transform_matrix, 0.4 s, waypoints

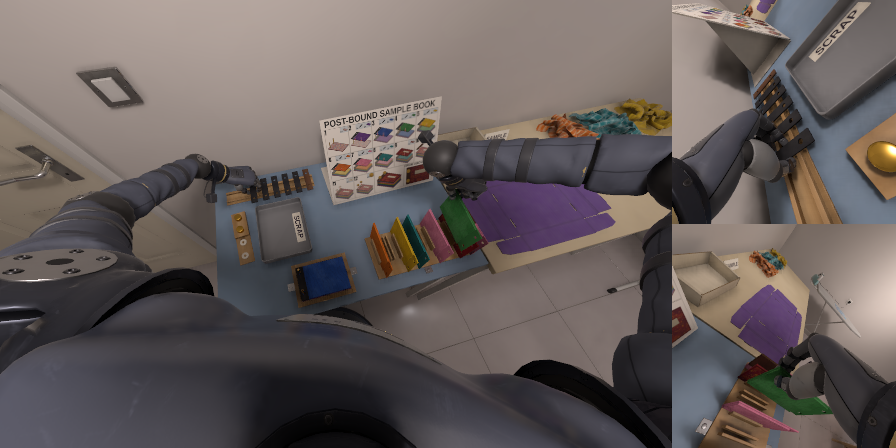R 544 -234 202, -1 -15 -99, 48 -87 13, 0, tips 15 39 124, 21 55 125, 7 54 126, -10 40 62, -21 38 54. L 530 445 19, 16 8 -98, -49 87 0, 10, tips 15 -29 124, 15 -65 126, 7 -43 74, -10 -40 66, -22 -39 60. Base. Head 13 63. Camera 111 15 735, 44 10 -89, 23 -97 0
right matrix: 0.880 0.475 -0.012 0.544 0.468 -0.871 -0.150 -0.234 -0.082 0.127 -0.989 0.202; gripper: 0.000; thumb: 0.015 0.039 0.124; index: 0.021 0.055 0.125; middle: 0.007 0.054 0.126; ring: -0.010 0.040 0.062; little: -0.021 0.038 0.054
left matrix: -0.860 -0.486 0.156 0.530 -0.479 0.874 0.084 0.445 -0.177 -0.003 -0.984 0.019; gripper: 0.010; thumb: 0.015 -0.029 0.124; index: 0.015 -0.065 0.126; middle: 0.007 -0.043 0.074; ring: -0.010 -0.040 0.066; little: -0.022 -0.039 0.060
base: 0.000 0.000 0.000
head: 0.234 1.100

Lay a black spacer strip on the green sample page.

right matrix: 0.887 0.444 -0.130 0.519 0.462 -0.864 0.202 -0.250 -0.023 -0.239 -0.971 0.233; thumb: 0.019 0.071 0.109; index: 0.020 0.039 0.118; middle: 0.005 0.037 0.116; ring: -0.010 0.040 0.063; little: -0.020 0.038 0.054
left matrix: -0.860 -0.486 0.154 0.527 -0.478 0.874 0.088 0.442 -0.177 0.002 -0.984 0.037; gripper: 0.000; thumb: 0.016 -0.035 0.123; index: 0.016 -0.059 0.124; middle: 0.007 -0.044 0.070; ring: -0.010 -0.040 0.062; little: -0.021 -0.040 0.056
